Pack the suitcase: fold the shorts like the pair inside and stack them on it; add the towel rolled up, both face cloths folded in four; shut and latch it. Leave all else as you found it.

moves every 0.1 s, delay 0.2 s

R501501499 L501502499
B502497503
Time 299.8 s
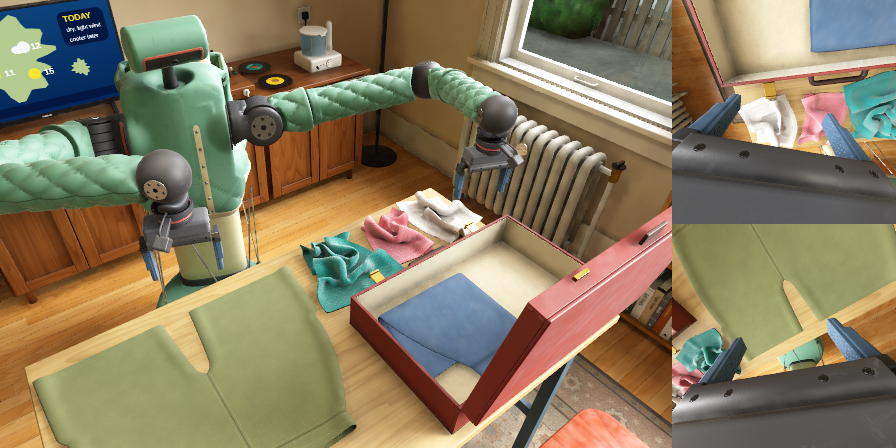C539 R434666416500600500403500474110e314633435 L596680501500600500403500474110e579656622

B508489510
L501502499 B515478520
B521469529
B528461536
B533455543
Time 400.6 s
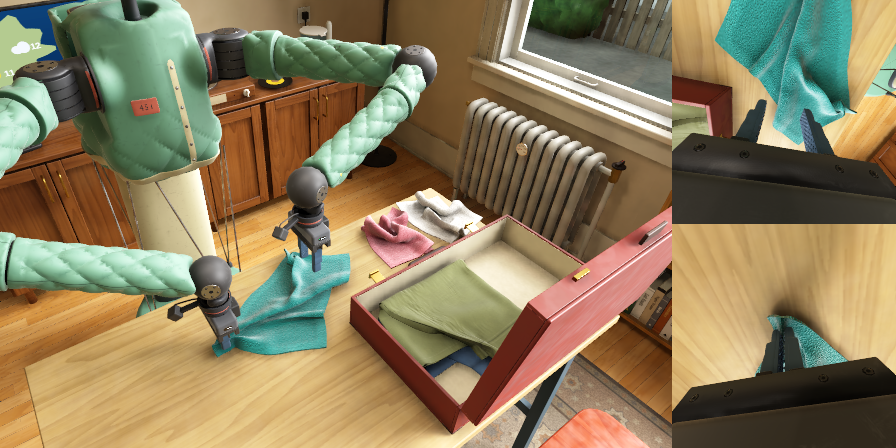C539 R440730421500600500445500584004e325633399 L488703458501600500444500583047e557625558

L499503498
hold
hold
R501502499500499500500
hold
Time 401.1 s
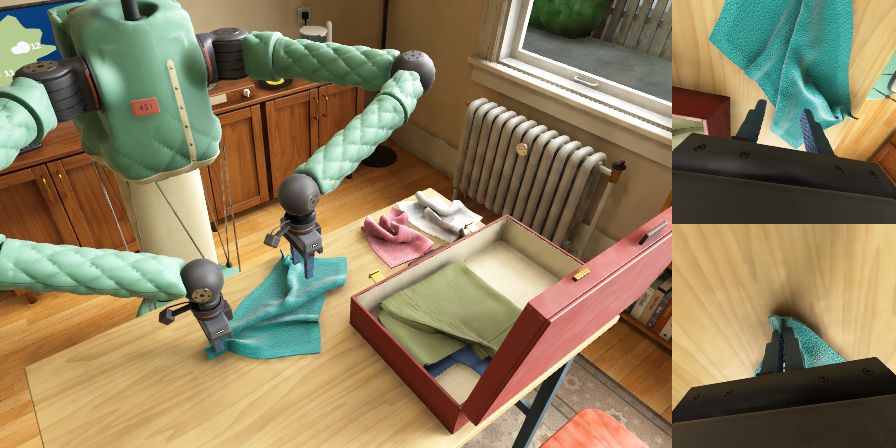C539 R438730419500600500445500583004e324633399 L486704457501600500444500583047e556626556

hold
L501501500
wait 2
L501502499
hold
L501503496501501500500
L502503490501503500500
L503505483500506500500
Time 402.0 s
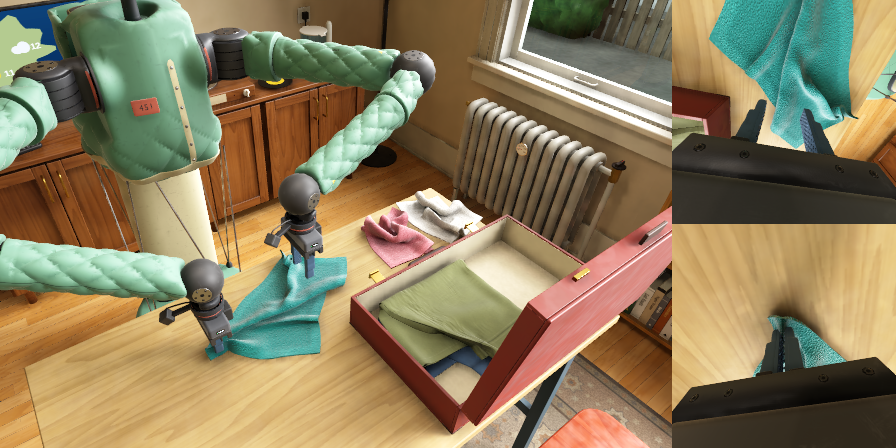C539 R439730419500600500445500583004e324633399 L486704457501600500444500583047e556626556

L503507476500508501500
L504509474500509501500e494500485
L504511474500510500500e493498483
L504511476500509500500
L503512477499509500500
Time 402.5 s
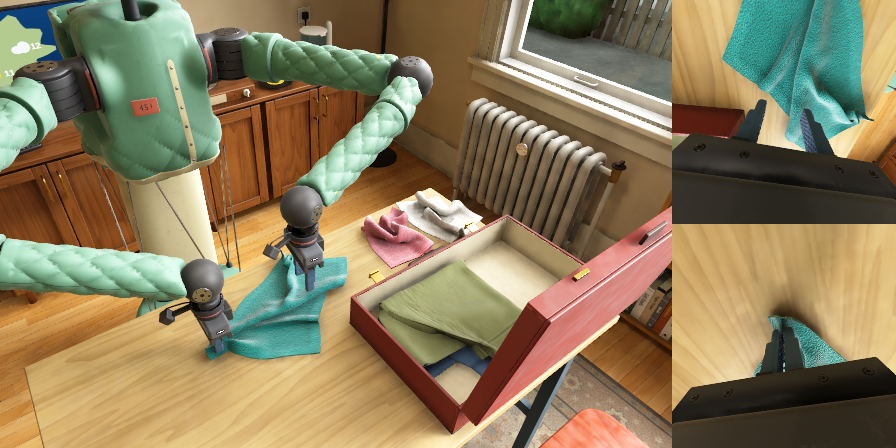C539 R439731419500600500445500583004e324633399 L488707446500600501456499590047e553627547

L504514480499509500500
L503515481500510500500
L503516483500510500500
L502517485500509500500
L502518486500507500500
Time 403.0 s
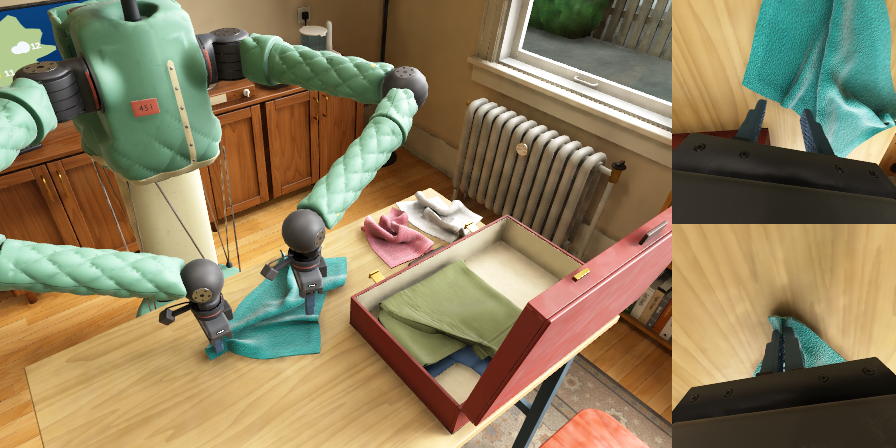C539 R439730419500600500445500583004e324633399 L489713435500600501473499596047e549632539

L503519487499506500500
L502522489499506500500e496505493
R501502500e500493500 L501525490500505500500
Re499494500 L502522492500504500500
L502518495500503500500
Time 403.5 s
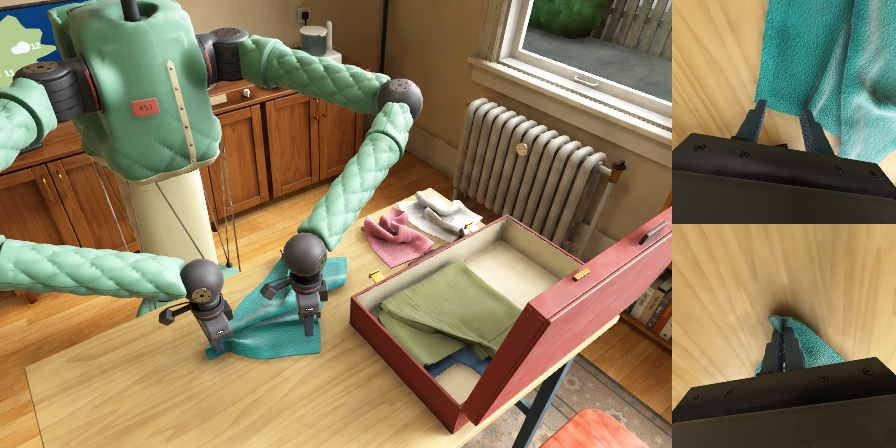C539 R438730419500600500445500583004e324632399 L489724428500600500486499599047e545637533

L501512497500502500500
L500506498
hold
L501502500
hold
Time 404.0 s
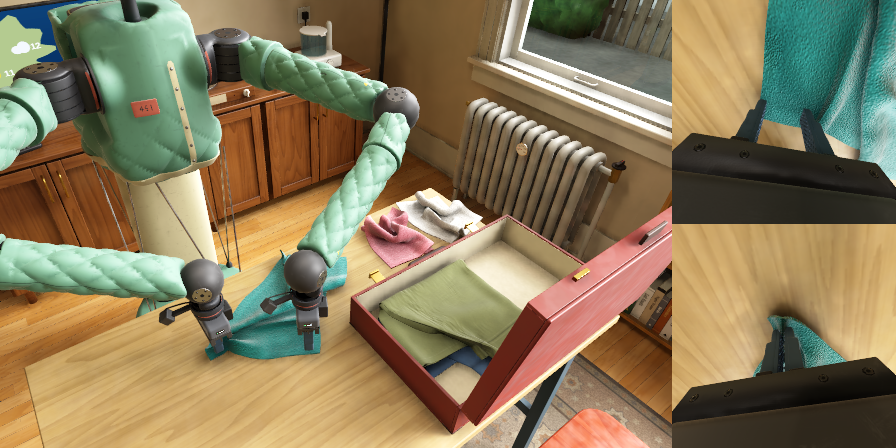C539 R438730419501600500445500583004e324632399 L489730426500600501490499600047e544640531

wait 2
L501503499
L501504499
L501505500
L501505500
L501505499
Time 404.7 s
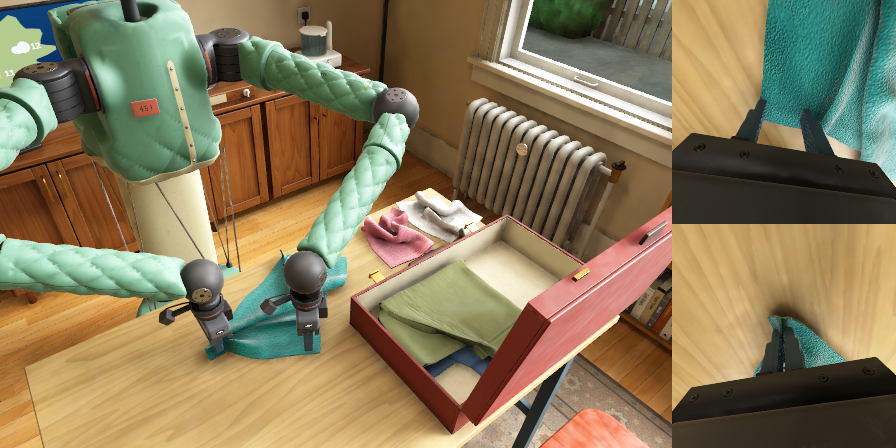C539 R438730419501600500445500583004e324632399 L490731426500600501490499600047e544641531

L501505499
L501505500
L501505500
L501505499
L501505499500500500490
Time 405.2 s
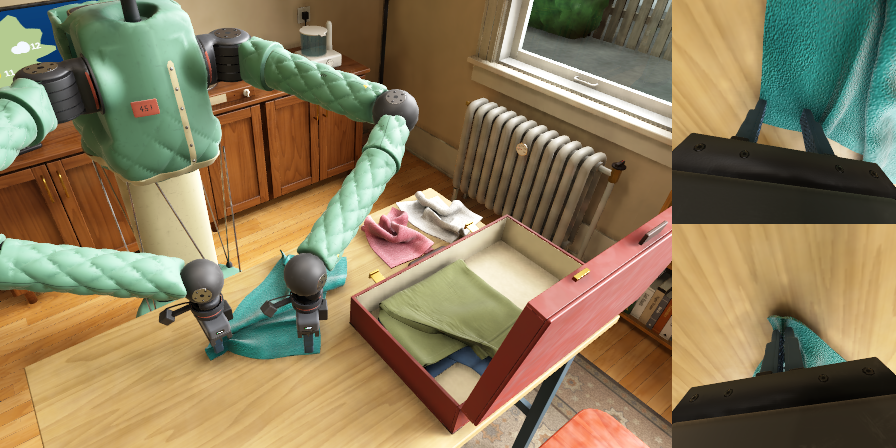C539 R438730419501600500445500583004e324632399 L490732426500600501490499600047e544642531

L501505500500500500490
L501505500500500500490
hold
L501505500500500500495
hold
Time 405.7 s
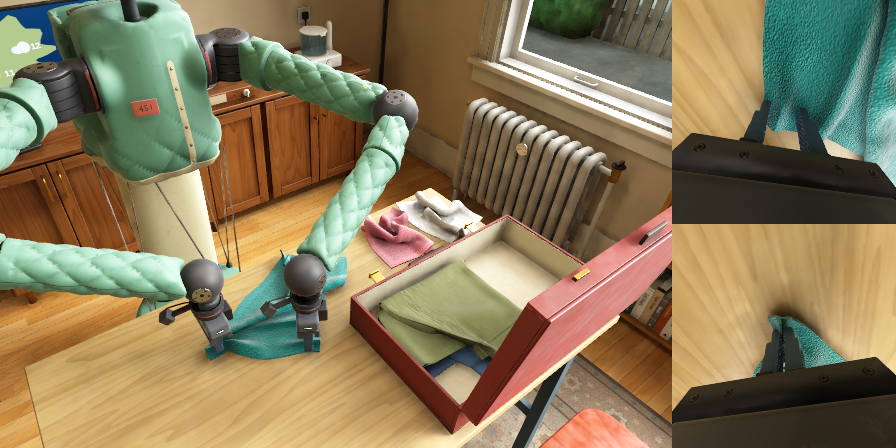C539 R438730419501600500445500583004e324632399 L489733426500600500490500600036e544642531

L501505500500500500493
hold
L502505500500500500493
hold
L501505500501500501494
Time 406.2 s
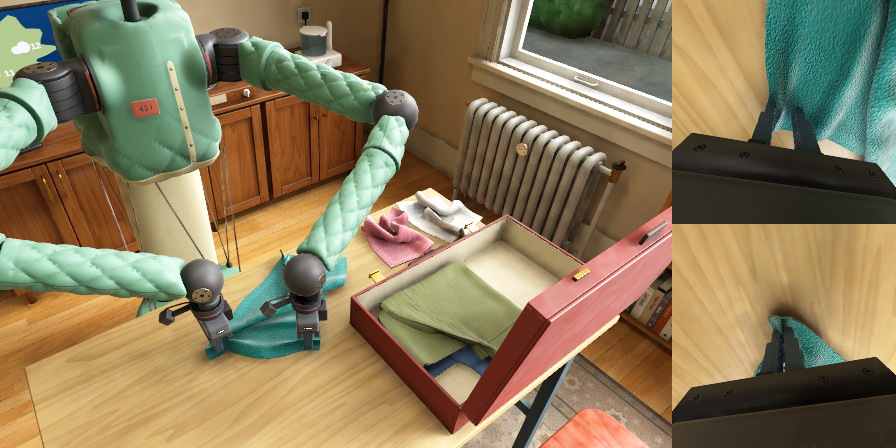C539 R438730419501600500445500583004e324632399 L489733426500600500490500600018e544642531

hold
L501505500500500500495
hold
hold
hold
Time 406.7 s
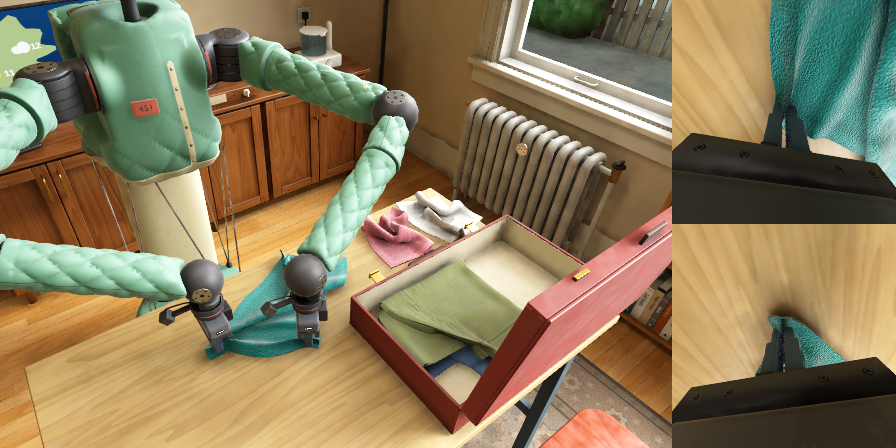C539 R438730419501600500445500583004e324632399 L489733426500600500490500600007e544642531

hold
L501506501
hold
hold
L501505501
hold
hold
L501506500
hold
L501505501
hold
hold
hold
hold
hold
hold
hold
hold
L501506500
hold
L501505500
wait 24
L501506500
hold
L501505500
hold
hold
hold
hold
R501495500500502500500 L502498501
R501487501500505501500 L502489502500499500500
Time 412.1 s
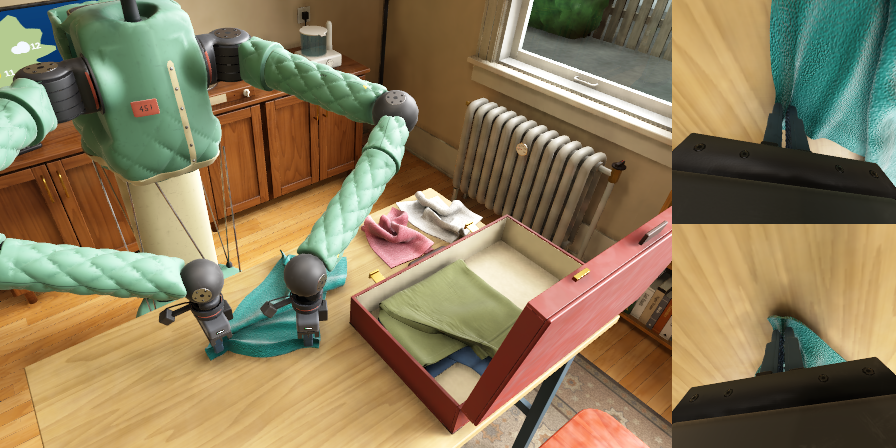C539 R438730419501600500445500583004e324632399 L489733426500600500490500600007e544642531

R501479503500507501500 L502478503500498500500
R502472504500509500500 L502469504500497500500
R502470503500510500500 L502467506501497500500e507475510
R501471502500510501500 L502467507501497500500
R502471501500509501500e496480501 L502468507500496500500
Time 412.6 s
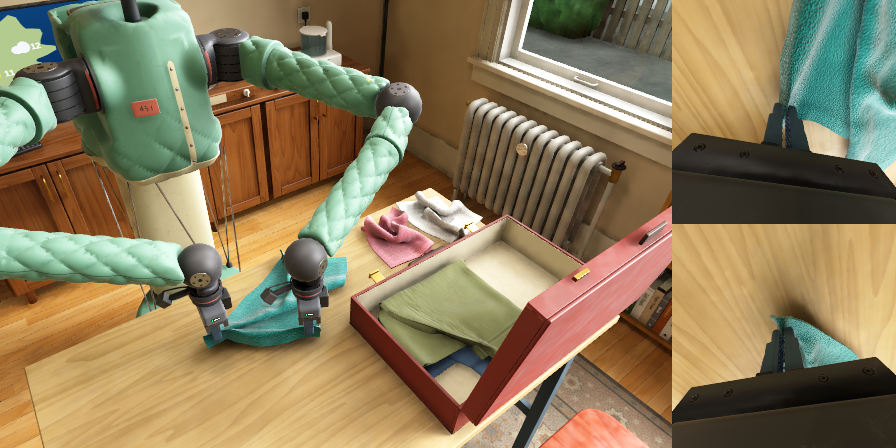C539 R439718421500600500457500590004e322627399 L490720428500600500486500599006e546635535

R503472500500506501500e496480501 L501471508500494500500
R504471500500501500500e494482501 L501470510500492500500
R503471500500496500500e496481502 L501470513501491500500
R503470500500494500500 L500470515501490501500
R503471500501494501500 L498472517500489501500
